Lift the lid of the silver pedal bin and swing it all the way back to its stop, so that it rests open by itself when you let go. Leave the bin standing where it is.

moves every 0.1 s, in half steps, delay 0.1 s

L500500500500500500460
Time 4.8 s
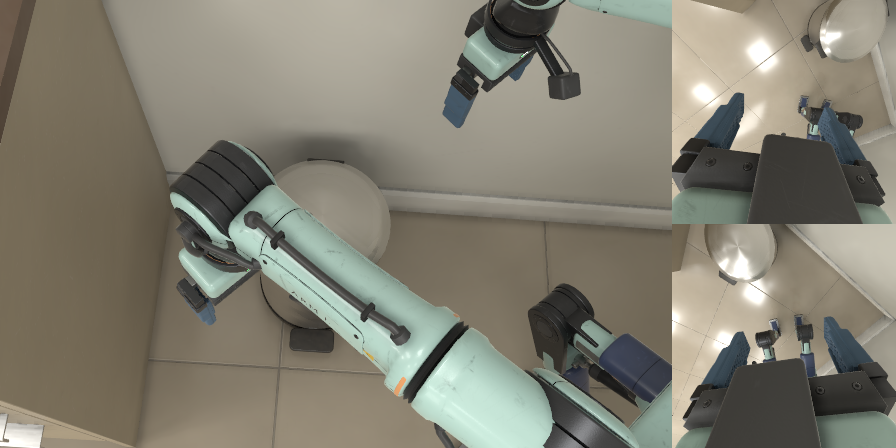C568 R554690369500600500574500567094e622625337 L484685306500600500574500567094e543627260

L504518502504504502460
L509546507510508503460
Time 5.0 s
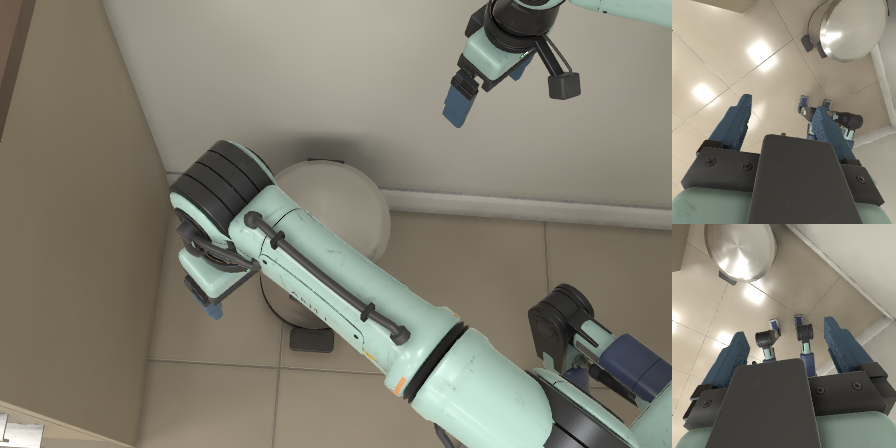C568 R554690369500600500574500567094e622625337 L484685306500600500574500567054e543627260

L515584511518516507460
L521614515527522508464
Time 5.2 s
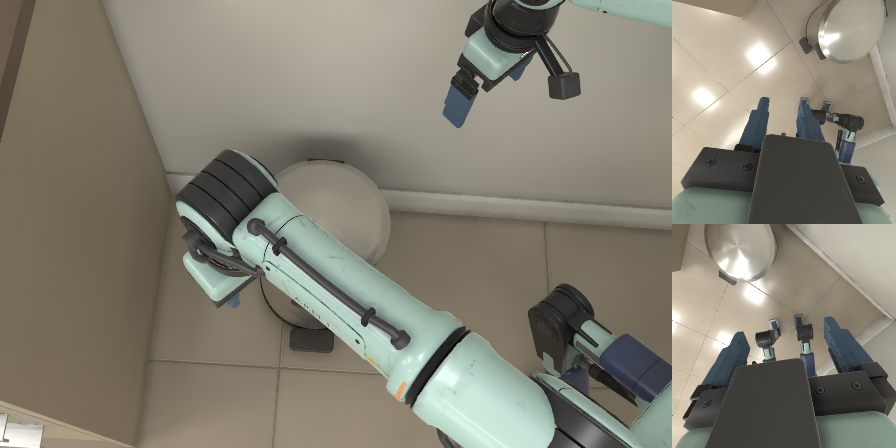C568 R554690369500600500574500567094e622625337 L485691307499600504577498564014e544625257

L525634516531526512500
L529642518533526512500
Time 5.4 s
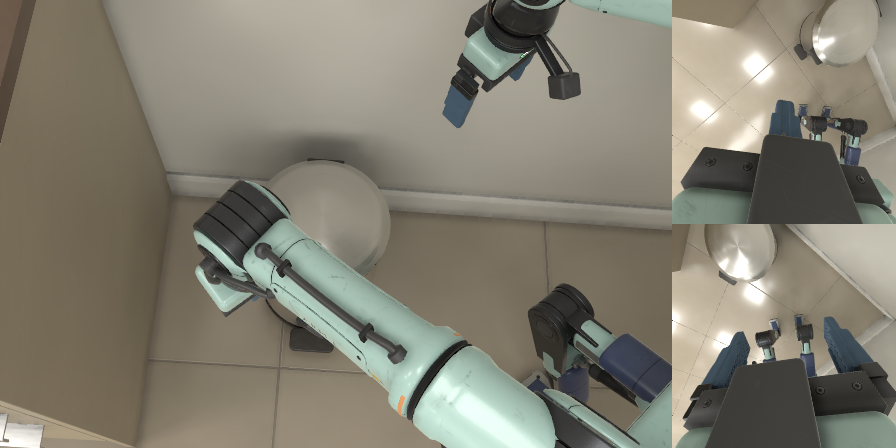C568 R554690369500600500574500567094e622625337 L487701308496599513581495558000e544624254

L529646518535526512500
L529646518535528512500
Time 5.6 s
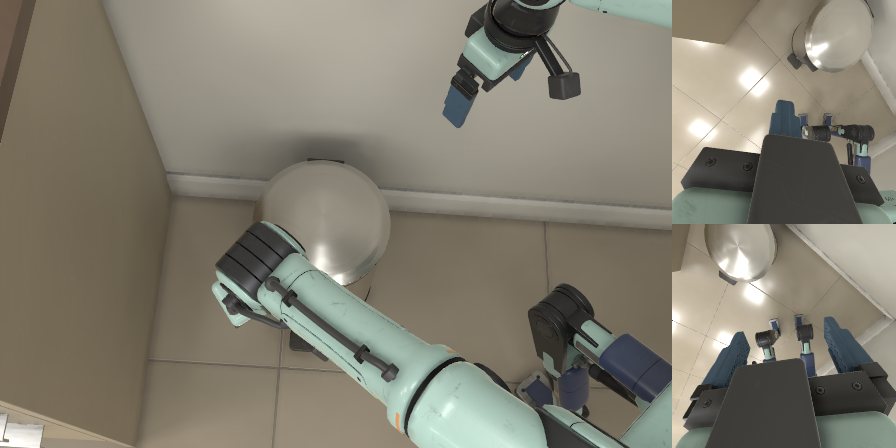C568 R554690369500600500574500567094e622625337 L489713310495597522585493551000e543624252

L529646518535528514500
L529646520535528514500
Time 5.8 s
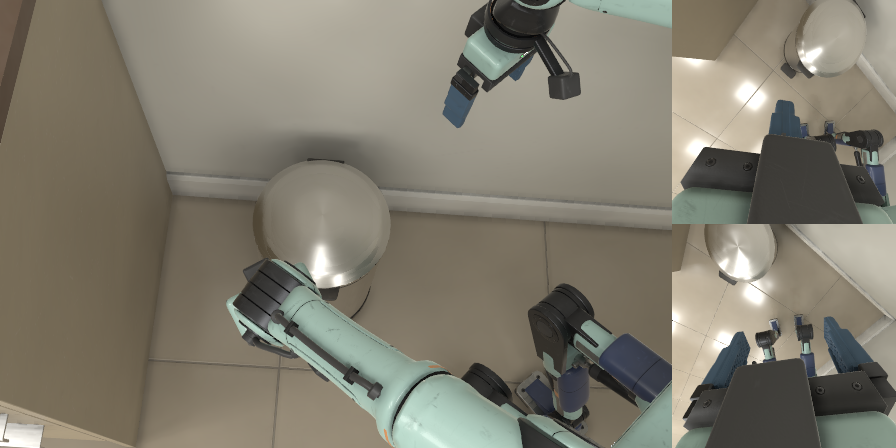C568 R554690369500600500574500567094e622625337 L492725312494594532590491544000e541627251

L529646518533528514500
L529646516533528512500
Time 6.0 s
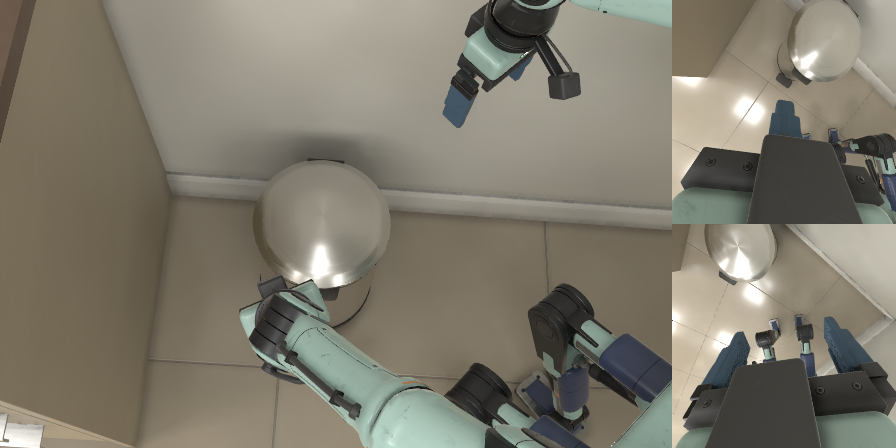C568 R554690369500600500574500567094e622625337 L494737313493591541593491535000e535632250

L531646516533528512500
L531644518535528512500
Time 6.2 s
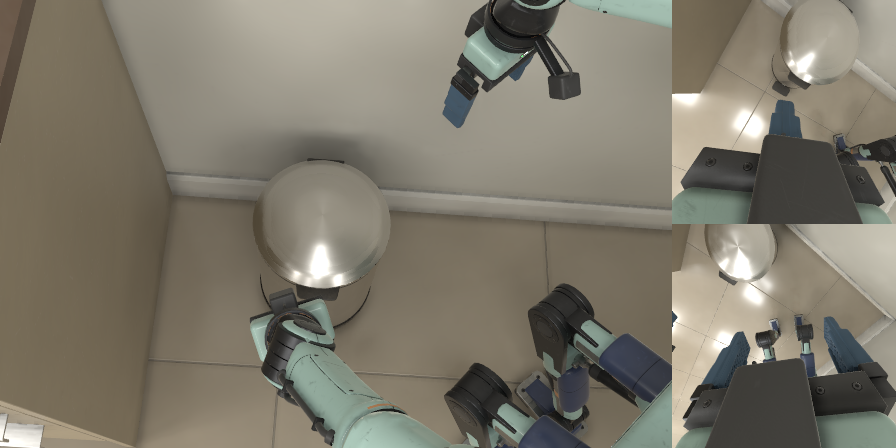C568 R554690369500600500574500567094e622625337 L497749315494587549596491527000e528642245

L529642518537526514500
L527640518537526514500
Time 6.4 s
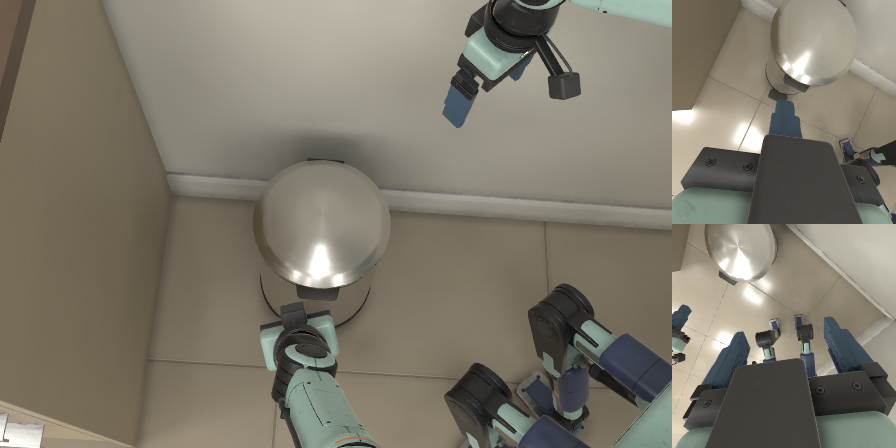C568 R554690369500600500574500567094e622625337 L500761316496582558598492518000e522656238

L527640518537526514500
L529640518537526514500
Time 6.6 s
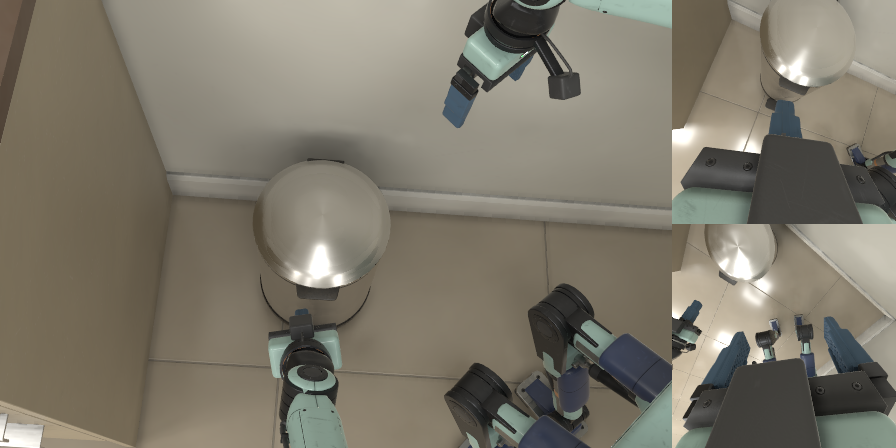C568 R554690369500600500574500567094e622625337 L502772318498575566599494510000e518673230

L529632514533524512500
L525616510529522510500
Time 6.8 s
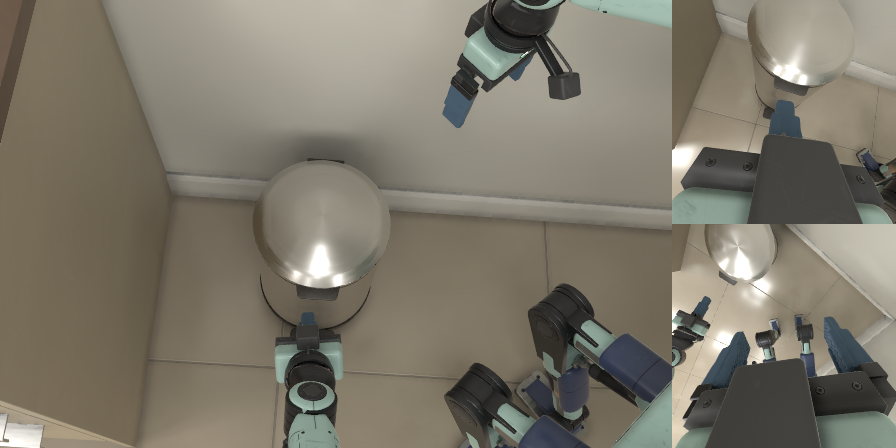C568 R554690369500600500574500567094e622625337 L505783319501568573600496502000e519691224

L518586507521516509500
hold
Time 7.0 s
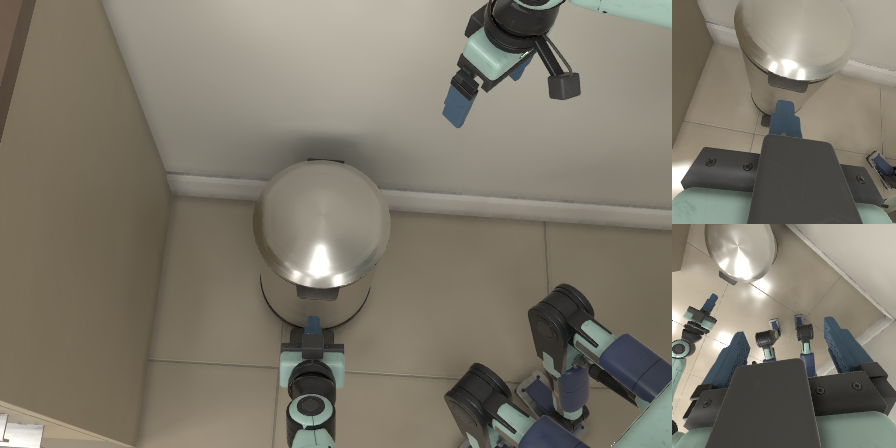C568 R554690369500600500574500567094e622625337 L506791320503563577600499497000e523705221

L504522502
hold
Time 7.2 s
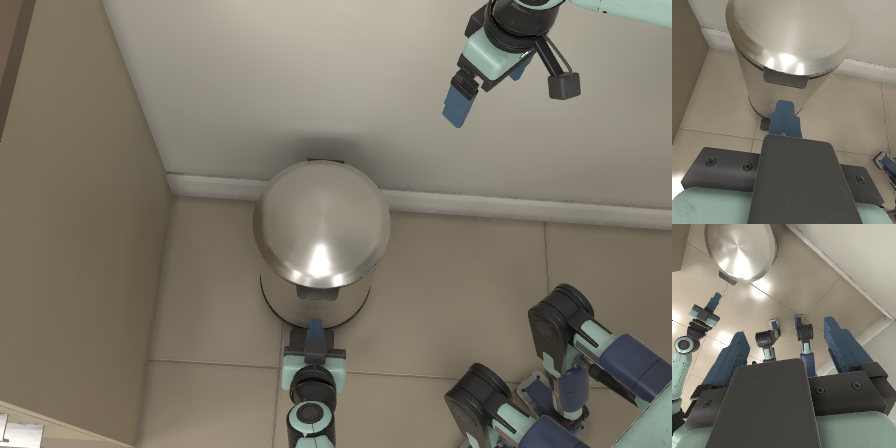C568 R554690369500600500574500567094e622625337 L507794320504562579600500495000e524709220

hold
hold
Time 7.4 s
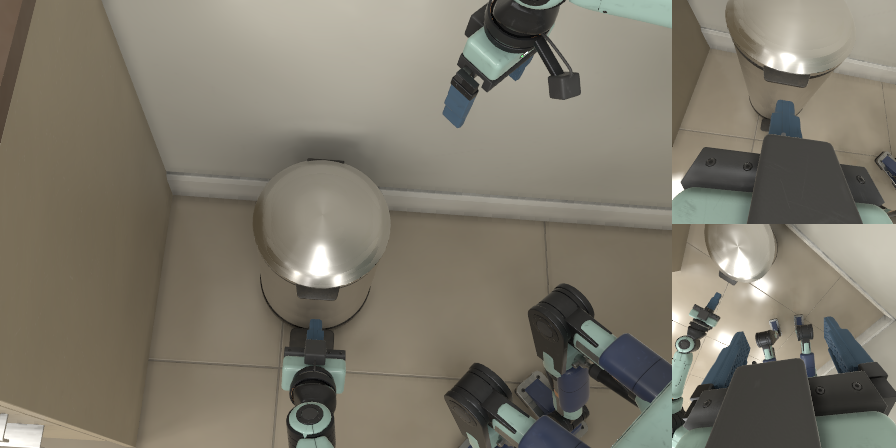C568 R554690369500600500574500567094e622625337 L507794320504562579600500495000e524709220

L501540522
L503576544
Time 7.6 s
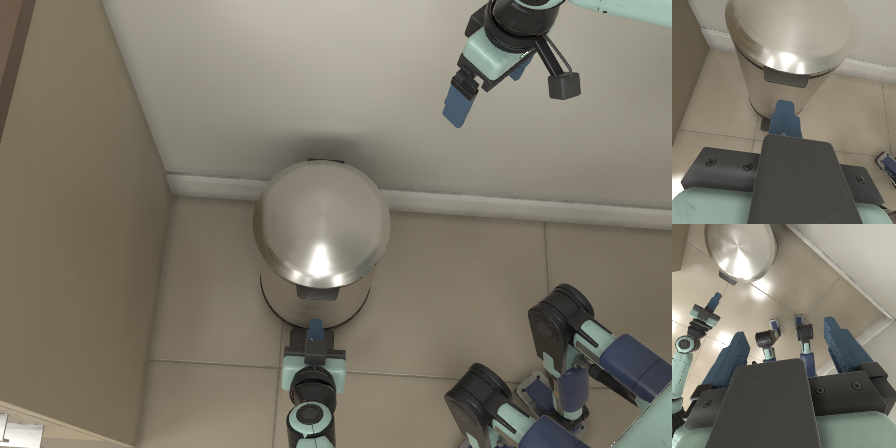C568 R554690369500600500574500567094e622625337 L507795321503562579600500495000e524710221

L506590560
L504576562
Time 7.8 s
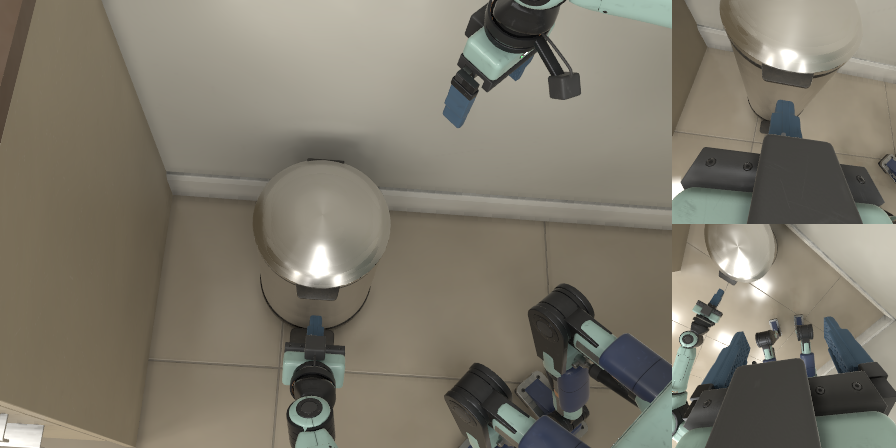C568 R554690369500600500574500567094e622625337 L507803325504562579600500495000e526718227

L504548556
L501526546
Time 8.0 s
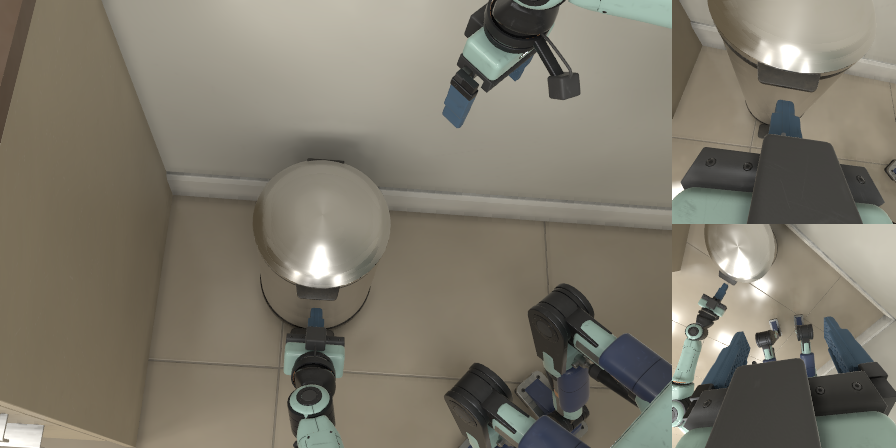C568 R554690369500600500574500567094e622625337 L507808330504561579600500495000e528723232

L502504532
L501488520
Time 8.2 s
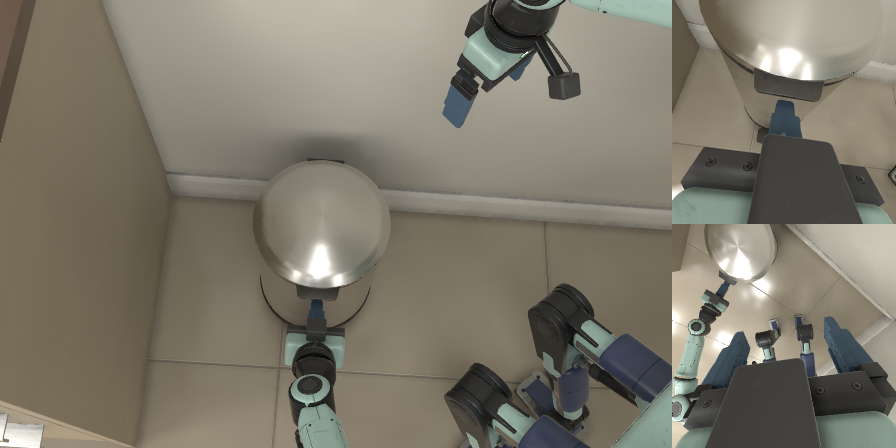C568 R554690369500600500574500567094e622625337 L508809333504562579600500495000e529724235

L501470508
L500450504502500500500
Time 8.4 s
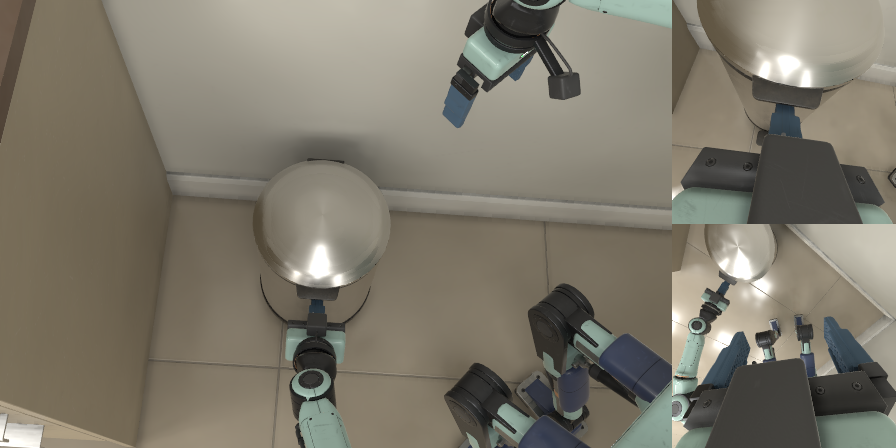C568 R554690369500600500574500567094e622625337 L508807334504562579600500495000e528722236

L498424506504498500500
L499400512506498500500
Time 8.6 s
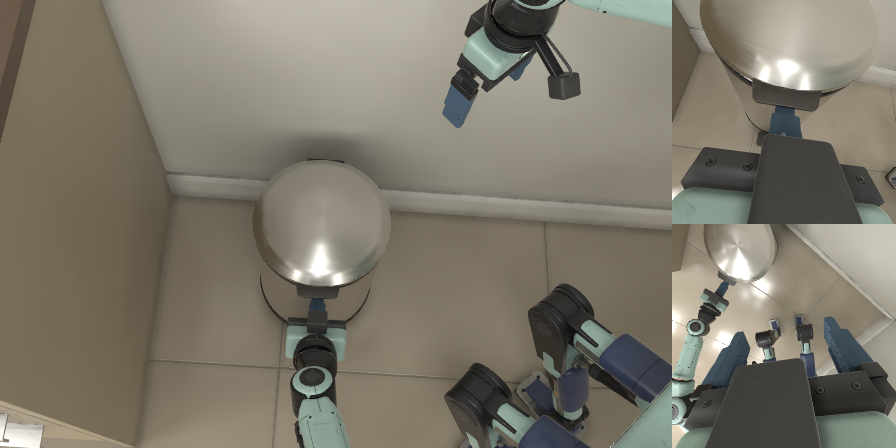C568 R554690369500600500574500567094e622625337 L508802335504561579600500495000e526718234

L499380522508496499500
L502370534508494499500
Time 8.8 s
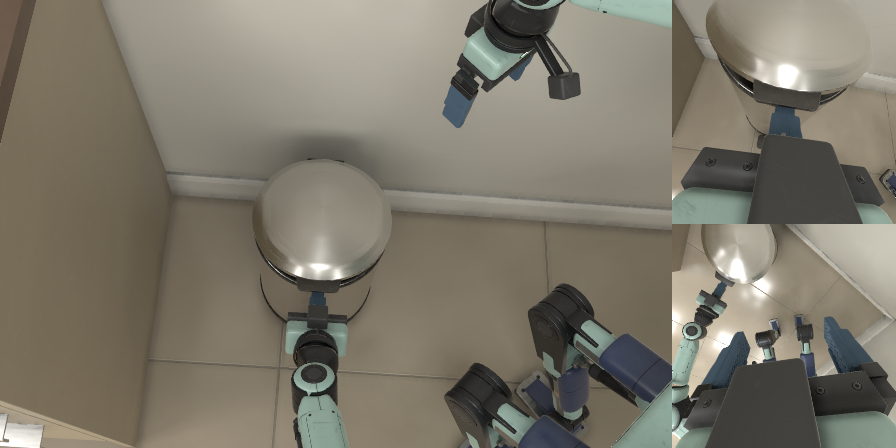C568 R554690369500600500574500567094e622625337 L507793336503560580600500497000e523712232

L505366548510492499500
L506366562508492499500
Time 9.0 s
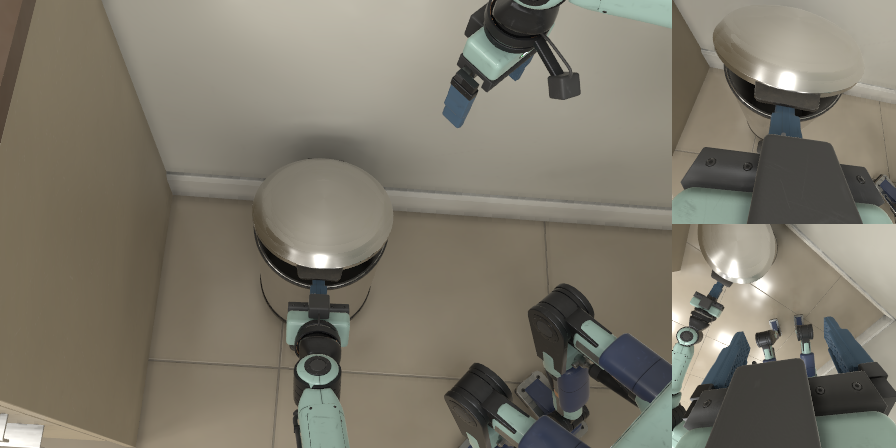C568 R554690369500600500574500567094e622625337 L508782339501558582600500499000e520704232

L507372574508490499500
L506378584508488499500
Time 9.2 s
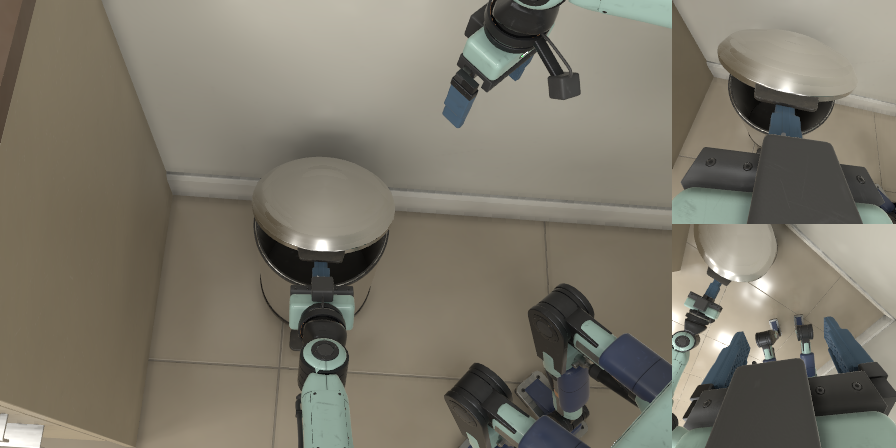C568 R554690369500600500574500567094e622625337 L508771345499556583600500501000e518696235

L506388596508488499500
L507396604508488499500
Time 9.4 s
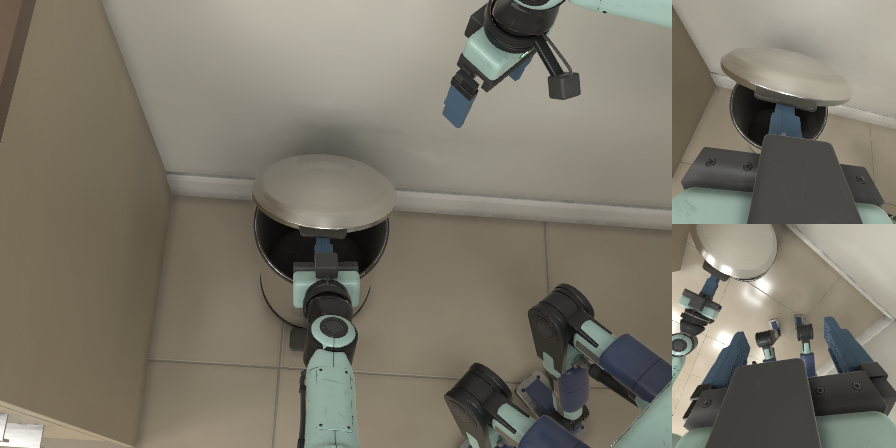C568 R554690369500600500574500567094e622625337 L509762352496554584600500505000e517689241

L506406614506488502500
L506416622506486502500
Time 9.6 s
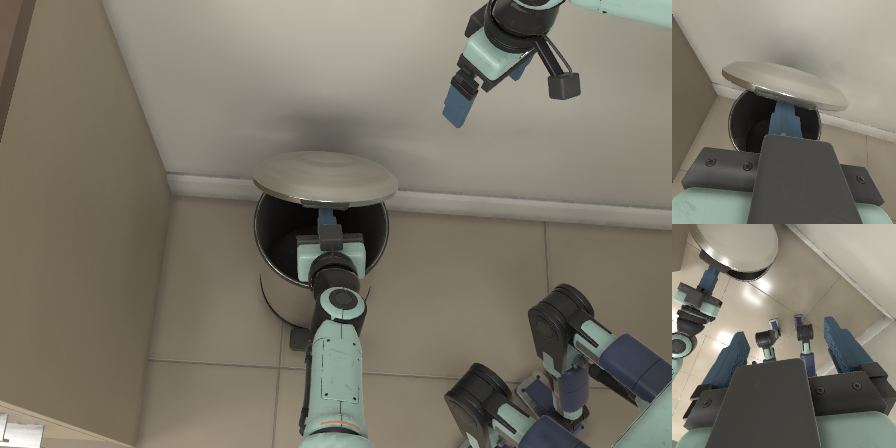C568 R554690369500600500574500567094e622625337 L509754361493553585600500508000e518683248

L507428630504488502500
L507440634504490500500
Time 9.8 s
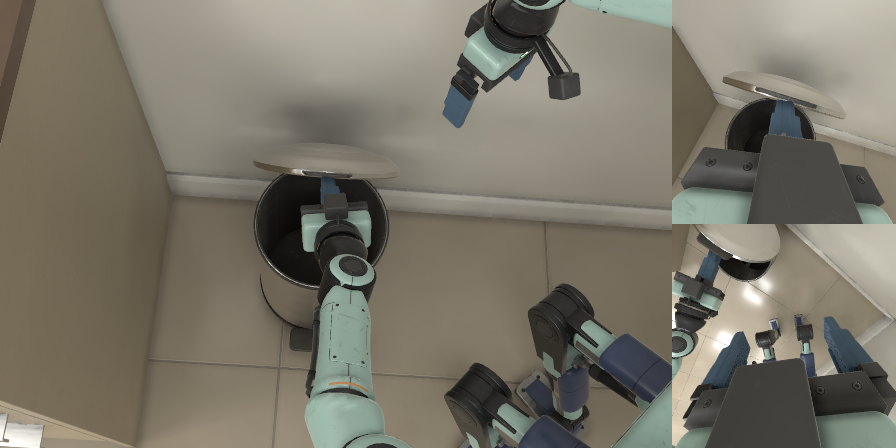C568 R554690369500600500574500567094e622625337 L510748371490552585599500512000e519678258

L507454630504492500500
L504468620
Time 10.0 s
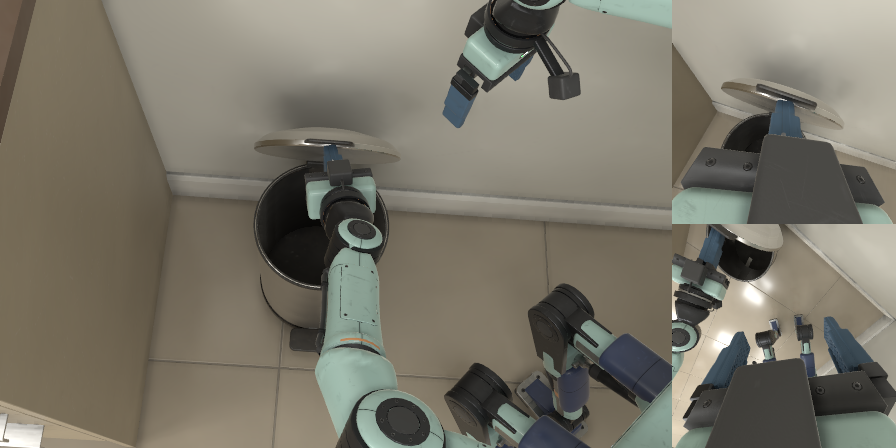C568 R554690369500600500574500567094e622625337 L510744382488551585599500514000e523676268

L505480604502496502500
L504488590
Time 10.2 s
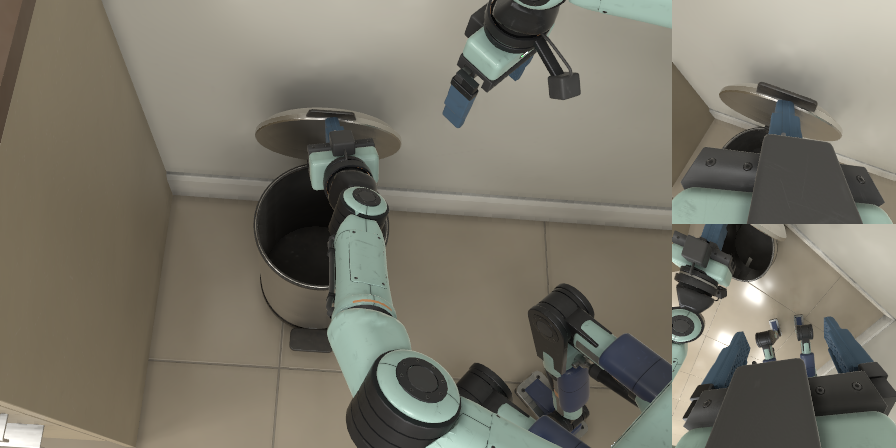C568 R554690369500600500574500567094e622625337 L510742391487550586599500515000e526675276

L505494570
L504498554
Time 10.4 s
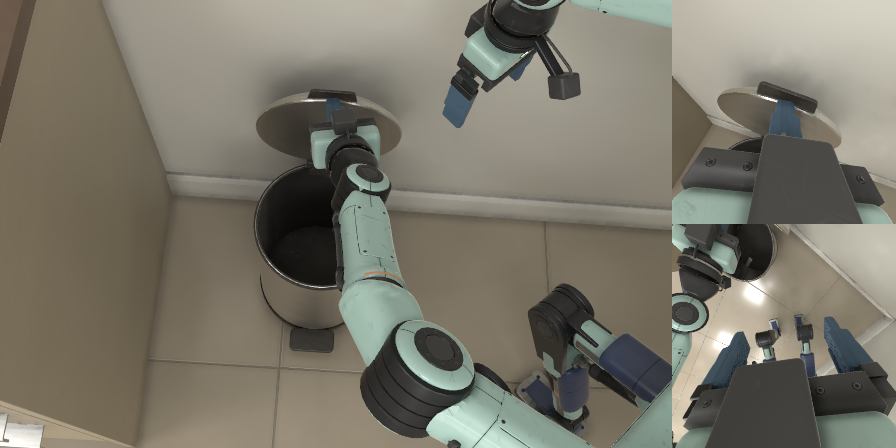C568 R554690369500600500574500567094e622625337 L511741398486550586599500516000e530676283

L502500536
L502500524
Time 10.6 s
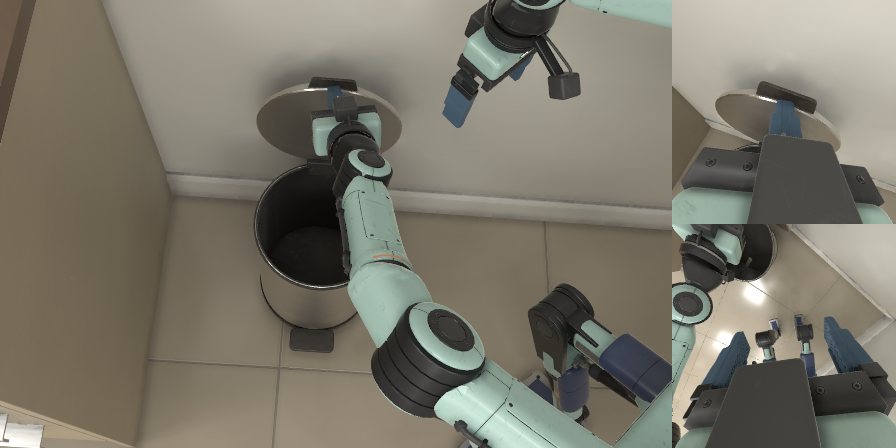C568 R554690369500600500574500567094e622625337 L511741401486550586599500516000e532677286

L501500514
hold
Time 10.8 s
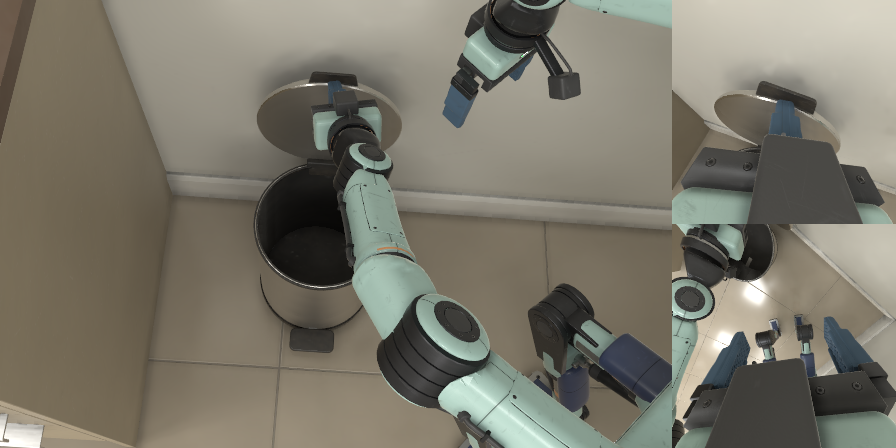C568 R554690369500600500574500567094e622625337 L511741403486550586599500516000e533677287

hold
hold
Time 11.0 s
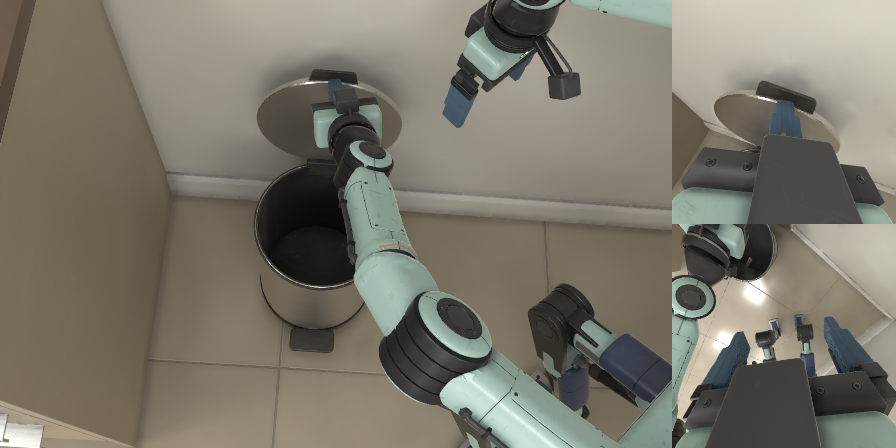C568 R554690369500600500574500567094e622625337 L511741403486550586599500516000e533677288

hold
L505498462500500500540
L511494423500500500540
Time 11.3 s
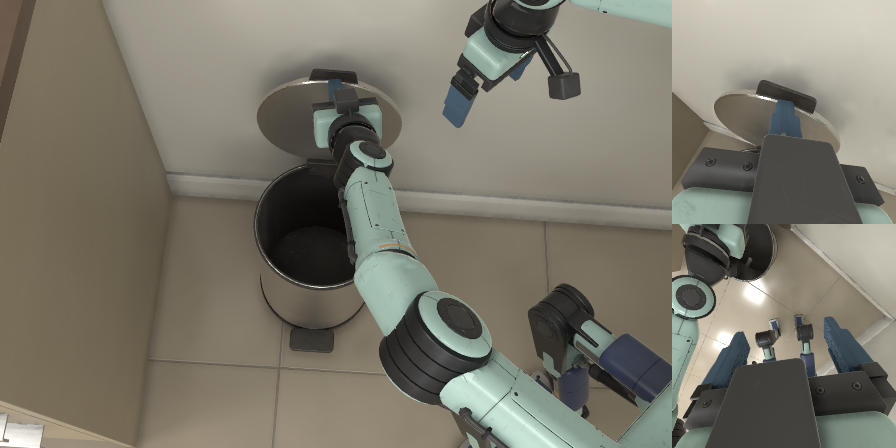C568 R554690369500600500574500567094e622625337 L511741403486550586599500516000e533677287

L516488385500500500540e438464386
L522484374500500500540e442468378
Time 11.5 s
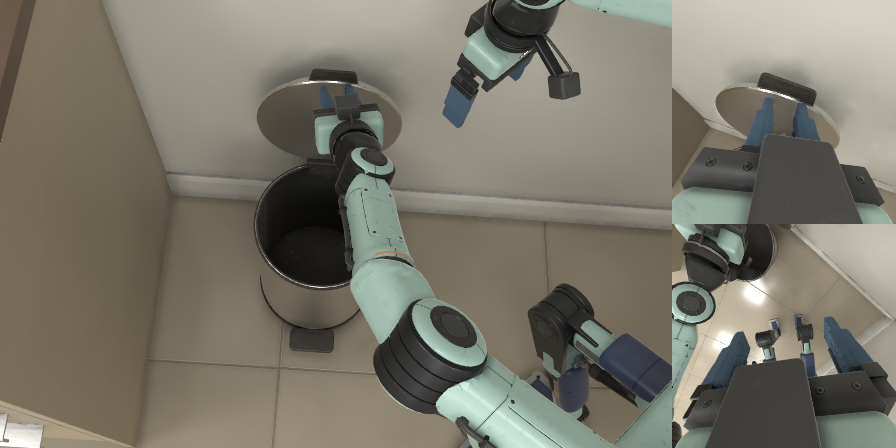C568 R554690369500600500574500567094e622625337 L512741396486550585599500516052e528674279

L520486384500500500540e454472387
L518488407500500500513
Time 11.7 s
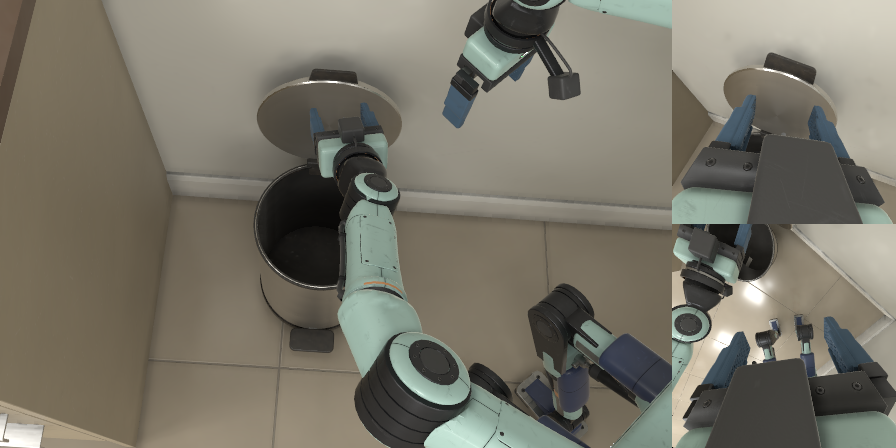C568 R554690369500600500574500567094e622625337 L514740386486550585599500516092e524672269

L510492441
L506494470
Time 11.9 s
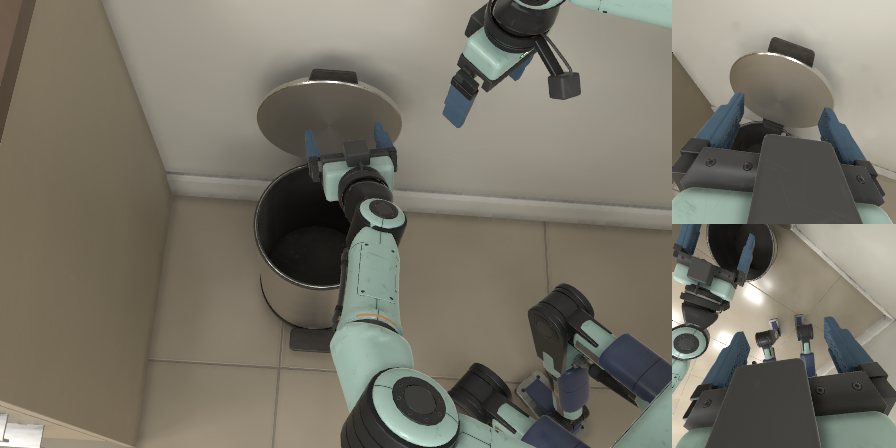C568 R554690369500600500574500567094e622625337 L515739378486550585599500516093e522670263

hold
hold
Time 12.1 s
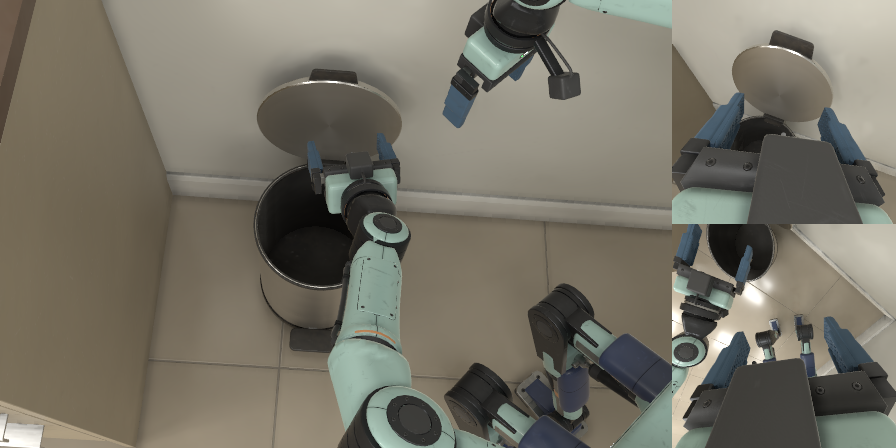C568 R554690369500600500574500567094e622625337 L516739376486550585599500516093e521670262

hold
hold
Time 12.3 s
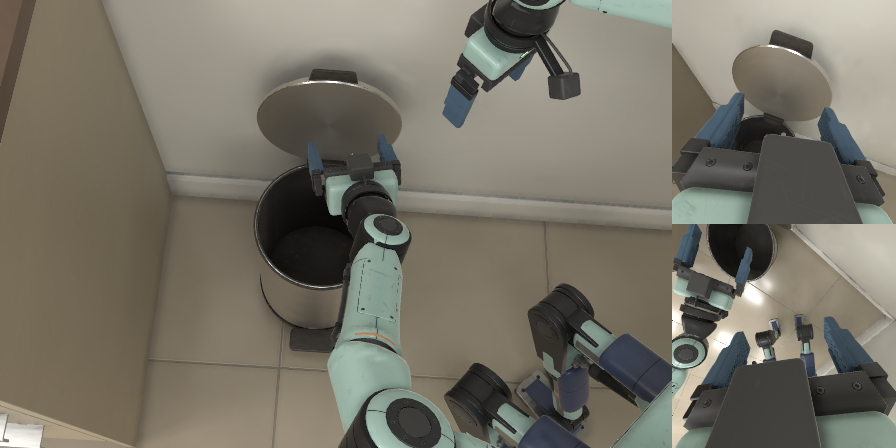C568 R554690369500600500574500567094e622625337 L516738376486550585599500516093e521670262

hold
hold
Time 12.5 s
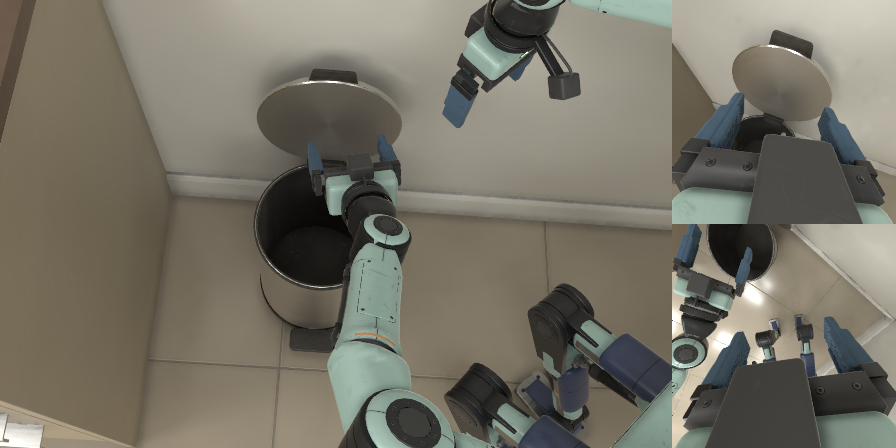C568 R554690369500600500574500567094e622625337 L516738376486550585599500516093e521670262

hold
hold
